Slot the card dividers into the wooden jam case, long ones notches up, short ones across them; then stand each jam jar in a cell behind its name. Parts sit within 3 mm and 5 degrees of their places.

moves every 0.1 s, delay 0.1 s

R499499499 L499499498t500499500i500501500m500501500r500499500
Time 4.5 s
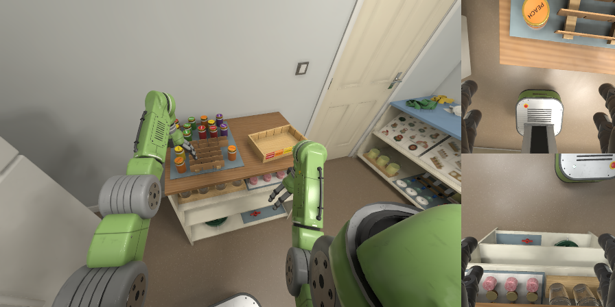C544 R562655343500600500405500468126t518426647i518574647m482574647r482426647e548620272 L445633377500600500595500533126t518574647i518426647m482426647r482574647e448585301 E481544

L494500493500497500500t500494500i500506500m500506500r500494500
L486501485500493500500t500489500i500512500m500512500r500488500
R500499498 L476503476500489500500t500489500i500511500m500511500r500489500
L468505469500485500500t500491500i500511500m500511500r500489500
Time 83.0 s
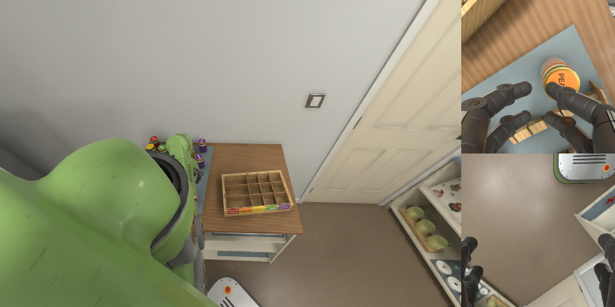C547 R629655235500600500426500567126t518426647i518574647m482574647r482426647e561620213 L450674362501600500447501415013t519515646i518485646m482485646r482515646e468638291 E542547

L453501480500481501500
L453501477499481501500
L454502475499481501500
L456508474500482501500
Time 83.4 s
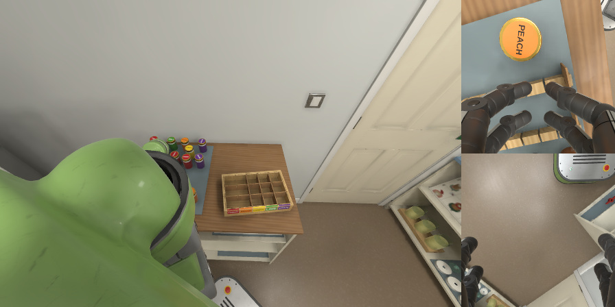C547 R629655235500600500426500567126t518426647i518574647m482574647r482426647e561620213 L430675353501600500473500404013t519515646i518485646m482485646r482515646e465639290 E542547

L460516475500484501500
L472523483500489501500
L485525491500494501500
L495517497
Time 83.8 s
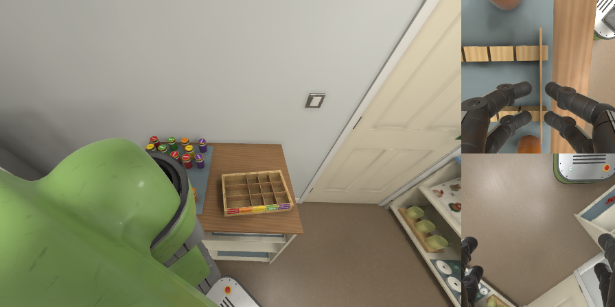C547 R630655235500600500426500567126t518426647i518574647m482574647r482426647e562620213 L416683345501600500493500400013t519515646i518485646m482485646r482515646e463644288 E542547

L499506499500499501500
hold
L501499499500500500500
hold
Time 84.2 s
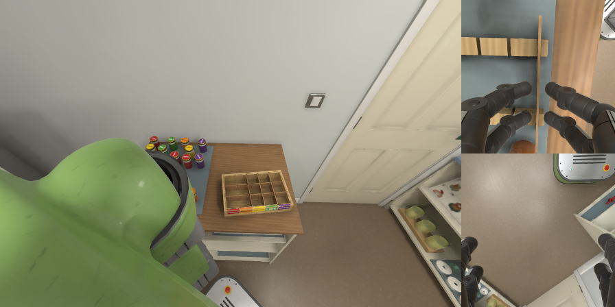C547 R629655235500600500426500567126t518426647i518574647m482574647r482426647e561620213 L415686344500600500495500400013t519515646i518485646m482485646r482515646e463645287 E542547

hold
L499506499
L499512499t500498500i500502500m500502500r500498500
L499515499t500496500i500504500m500504500r500496500
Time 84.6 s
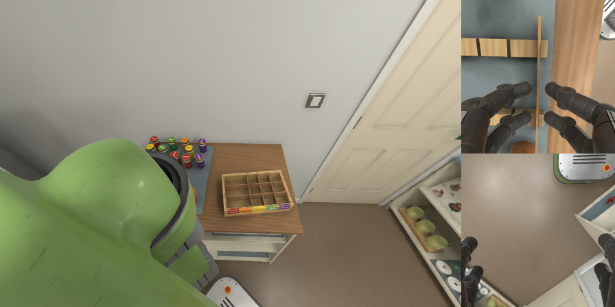C547 R629655235500600500426500567126t518426647i518574647m482574647r482426647e561620213 L415688344500600500495500400013t519515646i518485646m482485646r482515646e463646287 E542547

L499514499t500496500i500504500m500504500
L499509499t500496500i500504500m500504500r500496500
Lt500496500i500504500m500504500r500496500
L500501498t500496500i500504500m500504500r500496500
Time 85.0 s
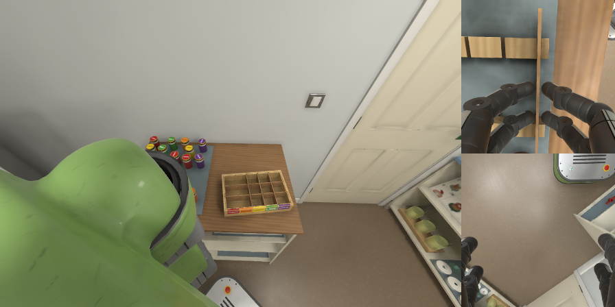C547 R629655235500600500426500567126t518426647i518574647m482574647r482426647e561620213 L415693344500600500495500400004t519509646i518490646m482490646r482511646e463647287 E542547

Lt500496500i500505500m500505500r500496500
Lt500501500i500499500m500499500r500496500
L500499499t500495498i500507497m500507497r500494497
Lt500487493i500519490m500519490r500482490
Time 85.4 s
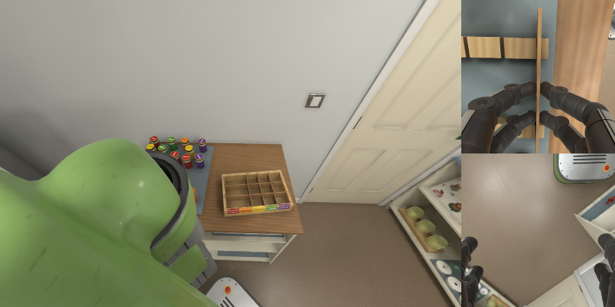C547 R629655235500600500426500567126t518426647i518574647m482574647r482426647e561620213 L415693344500600500495500400001t519508647i518491647m482491647r482508647e463647287 E542547

L499496500t500479488i500530482m500530482r500473483
L499485500t500479488i500531481m500531481r500472482
L500471499i500530481m500530481
L502459500500501500500m500529482
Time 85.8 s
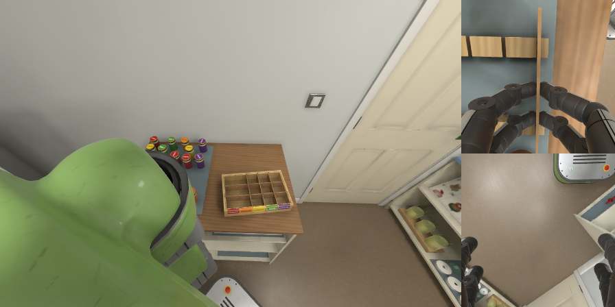C547 R630655235500600500426500567126t518426647i518574647m482574647r482426647e562620213 L415689344500600500495500400000t519506646i518493646m482493646r482506645e463645287 E542547

L506452502500503500500i500529482
L513451508500506500500
L521457514500510500500
L530474519499514499500
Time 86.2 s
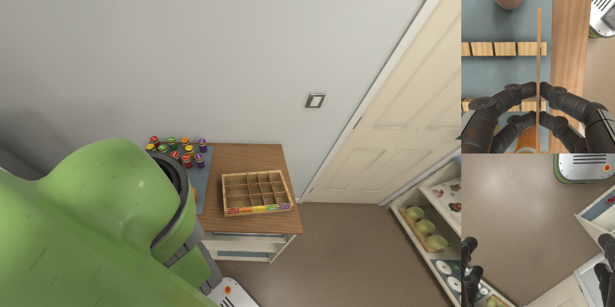C547 R630655235500600500426500567126t518426647i518574647m482574647r482426647e562620213 L419669347499600501489501401000t519506646i518493646m482493646r482506645e463633290 E542547

L537491523499517499500
L539500523500519500500
L540503521500519500500
L540503517500518499500
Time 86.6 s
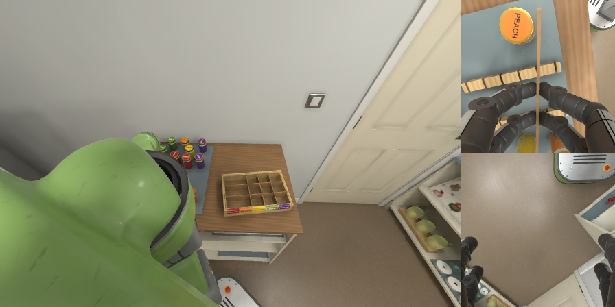C547 R629655235500600500426500567126t518426647i518574647m482574647r482426647e561620213 L434665356499600500464500407000t519506646i518493646m482493646r482506645e466631292 E542547

L541503515501518499500
L542503512501519499500
L542504510500519499500
L542503508500518499500
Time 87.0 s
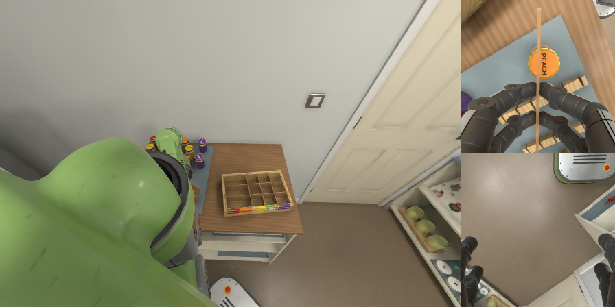C547 R629655235500600500426500567126t518426647i518574647m482574647r482426647e561620213 L452667363499600500440499420000t519506646i518493646m482493646r482506645e470632293 E542547

L542503506501518499500
L543503504501519499500
L543503502500519499500
L543503500500518499500
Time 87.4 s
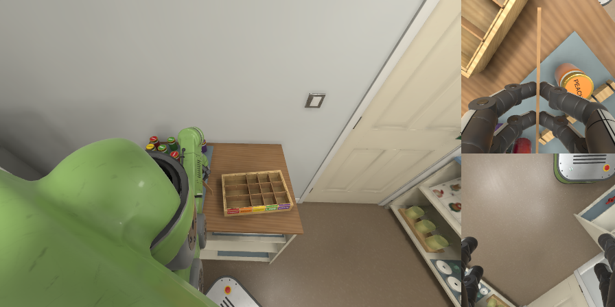C547 R629655235500600500426500567126t518426647i518574647m482574647r482426647e561620213 L471669366499600500420500440000t519506646i518493646m482493646r482506645e474633293 E542547

L544504498500518499500
L544504496500519499500
L544503495500519500500
L545503494501518499500
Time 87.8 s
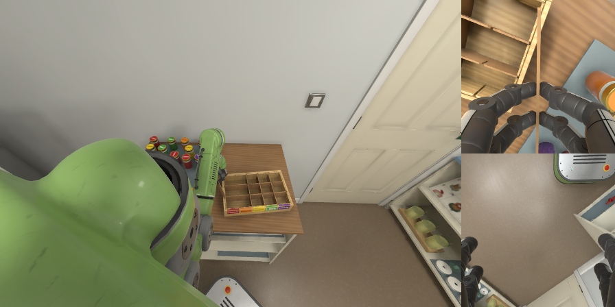C547 R629655235500600500426500567126t518426647i518574647m482574647r482426647e561620213 L490670365499600500407499464000t519506646i518493646m482493646r482506645e478634294 E542547

L544503493501518499500
L537502492500515499500
L528501493500511499500
L515501496500506499500
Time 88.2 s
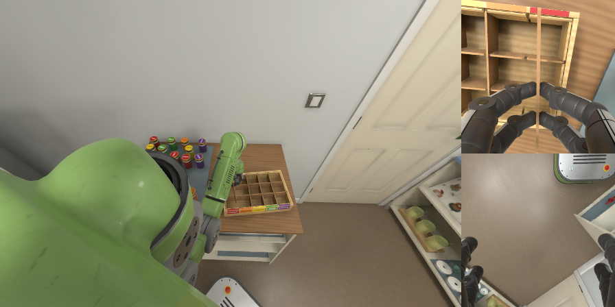C547 R629655235500600500426500567126t518426647i518574647m482574647r482426647e561620213 L507672362499600501401499487000t519506646i518493646m482493646r482506645e482635294 E542547

L504500498
hold
hold
L499504497502501500500
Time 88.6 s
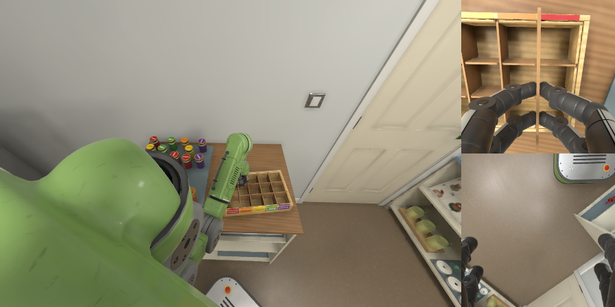C547 R629655235500600500426500567126t518426647i518574647m482574647r482426647e561620213 L510672362500600501400500491000t519506646i518493646m482493646r482506645e482635294 E542547

L500508495505501500500
L500509494506500500500e496510487
L500508494505500500500e496506487
L500509496
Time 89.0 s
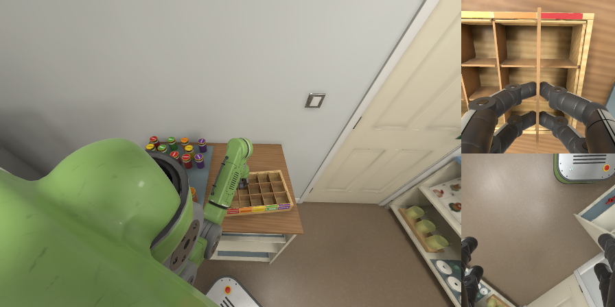C547 R629655235500600500426500567126t518426647i518574647m482574647r482426647e561620213 L510675360500600507400500491000t519506646i518493646m482493646r482506645e480639289 E542547

L499511499
L499508502
L499506503
L499505503499500500500
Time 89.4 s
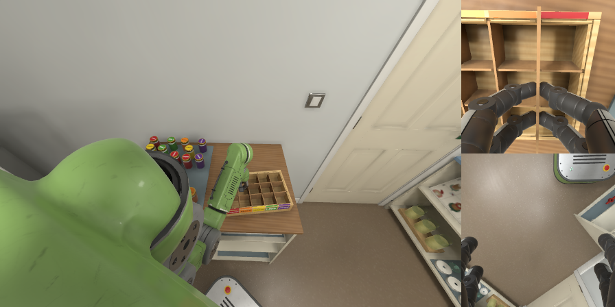C547 R629655235500600500426500567126t518426647i518574647m482574647r482426647e561620213 L510679361500600508400500492000t519506646i518493646m482493646r482506645e480640289 E542547

L499504502497500500500
L499502502496500500500
L499501501496500499500
L499501498497500499500
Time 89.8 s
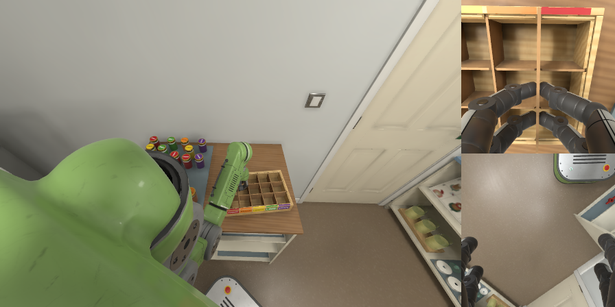C547 R629655235500600500426500567126t518426647i518574647m482574647r482426647e561620213 L510680362500600503400500492000t519506646i518493646m482493646r482506645e481639292 E542547

L499501496498500500500
L499502498
L500503499499500500500
L499503499
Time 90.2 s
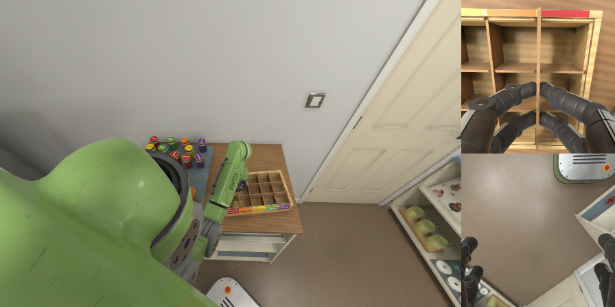C547 R629655235500600500426500567126t518426647i518574647m482574647r482426647e561620213 L510681361500600500400500492000t519506646i518493646m482493646r482506645e481639292 E542547

hold
hold
hold
L500507499
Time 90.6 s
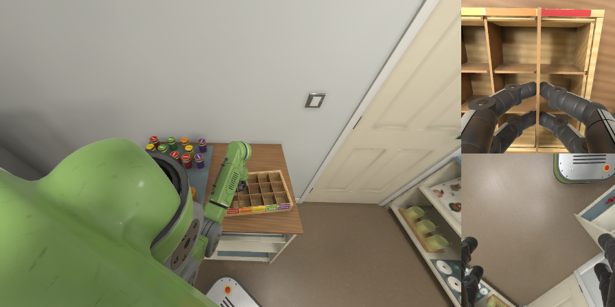C547 R629655235500600500426500567126t518426647i518574647m482574647r482426647e561620213 L510682361500600500400500492000t519506646i518493646m482493646r482506645e481639292 E542547

L499515500
L499519500
L499519500
L499516499
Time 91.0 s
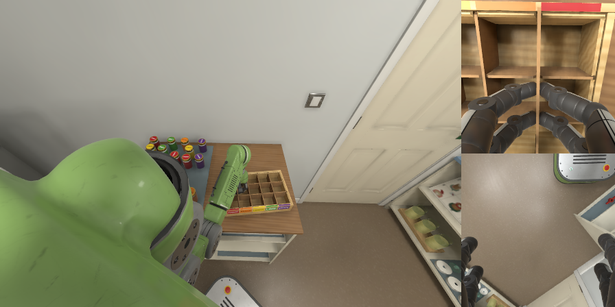C547 R629655235500600500426500567126t518426647i518574647m482574647r482426647e561620213 L510689362500600499400500492000t519506646i518493646m482493646r482506645e481642292 E542547

L499512499
L499506500
Lt500485492i500523487m500523487r500479488
Lt500495498i500508497m500508497r500492497
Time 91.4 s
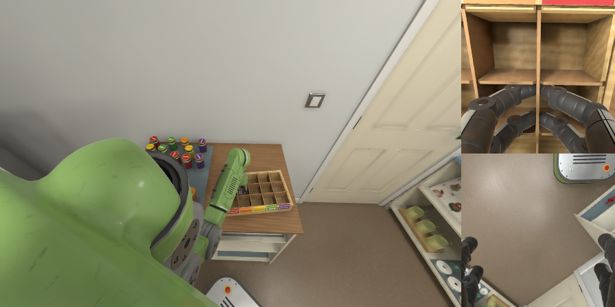C547 R629655235500600500426500567126t518426647i518574647m482574647r482426647e561620213 L510692362500600500400500492000t519506646i518493646m482493646r482506645e481643292 E542547

Lt500501500i500499500m500499500r500501500
Lt500501500i500499500m500499500r500501500
L499502499t500502500i500499500m500499500r500501500
Lt500502500i500498500m500498500r500502500
Lt500505500i500495500m500495500r500505500
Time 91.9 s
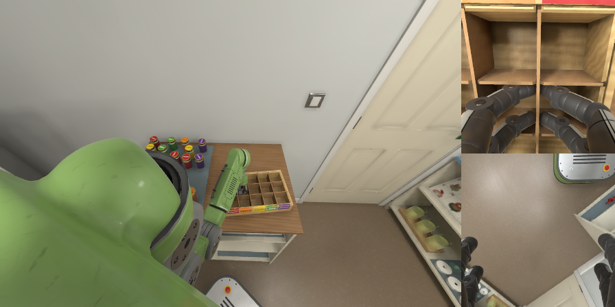C547 R629655235500600500426500567126t518426647i518574647m482574647r482426647e561620213 L510693362500600500400500492002t519509646i518491646m482491646r482509646e481643292 E542547

Lt500505500i500495500m500494500r500506500
Lt500504500m500496500
hold
hold
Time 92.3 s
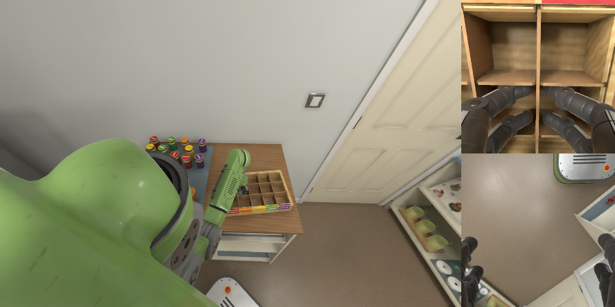C547 R629655235500600500426500567126t518426647i518574647m482574647r482426647e561620213 L510693362500600500400500492012t519514646i518486646m482486646r482514646e481643291 E542547

hold
L499487500
L499473500t500504500i500496500m500496500r500503500
L496464503t500510500i500491500m500490500r500509500
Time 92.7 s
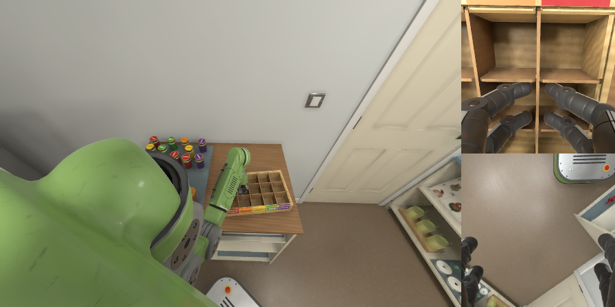C547 R629655235500600500426500567126t518426647i518574647m482574647r482426647e561620213 L510687362500600500400500492015t519515646i518485646m482485646r482515646e481641292 E542547

L491462508t500514500i500486500m500486500r500514500
L479473519t500513500i500487500m500487500r500513500
L469488530
L464497536
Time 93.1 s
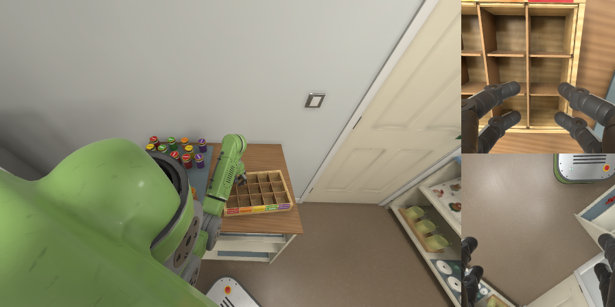C547 R629655235500600500426500567126t518426647i518574647m482574647r482426647e561620213 L502676370501600500400501492044t519531646i518470646m482470646r482530646e481636299 E542547

L463499537i500498500
L463499536
L462499535
L463498535
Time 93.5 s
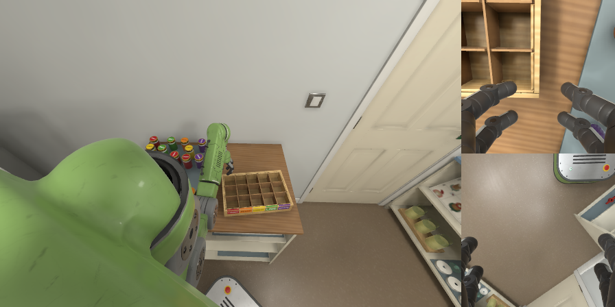C547 R629655235500600500426500567126t518426647i518574647m482574647r482426647e561620212 L486676385501600499400501492047t519532646i518469646m482469646r482531646e478632311 E542547

L463499535
L463499535
L464500535
L464499536
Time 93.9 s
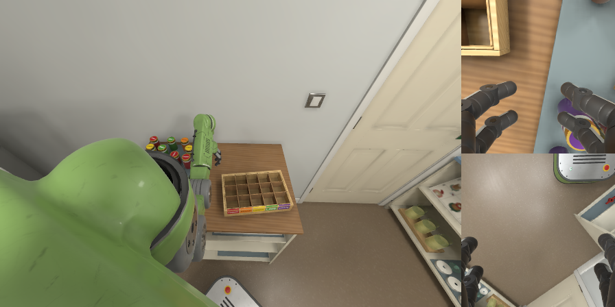C547 R629655235500600500426500567126t518426647i518574647m482574647r482426647e561620213 L471676400501600499400500492047t519532646i518469646m482469646r482531646e472627325 E542547

L464499535502499500500
L470499529
L478499521
L488498510
